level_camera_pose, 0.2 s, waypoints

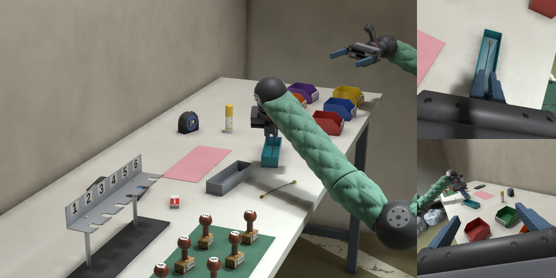R 478 535 2348, -80 10 -59, -59 -6 80, 110. L 185 667 1905, 9 81 58, 99 0 -15, 10. Camera 746, 0 33 94, 100 0 0
R620634837420510441441494580110 L546667726509581558599500485010

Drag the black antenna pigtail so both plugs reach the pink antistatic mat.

R620634837420510442441494580110 L547669728509581558599500485010
